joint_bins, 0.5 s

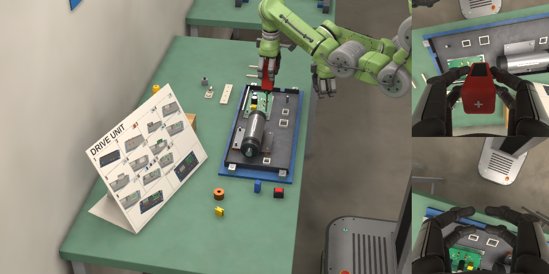R joints -17 -44 59 97 114 154 22, 320 -126 108, -4 -2 -100, -34 94 0, 14, tips 19 -15 131, 18 15 131, -18 15 130, -18 -15 131. L joints -29 14 63 36 121 148 49, 522 -56 215, -1 -2 -100, 18 98 -2, 33, tips 18 23 146, 18 -25 146, -18 -25 146, -18 26 146. Torso joints 813. Base. Camera 388 1670 1246, 17 -78 -61, -98 -20 -2

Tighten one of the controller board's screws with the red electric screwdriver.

128 128 128 127 128 128 128 30 128 128 128 128 128 128 128 128 128 128 128 128 128 127 122 132 132 123 132 36 128 128 128 128 128 128 128 128 128 128 128 128 128 128 128 128
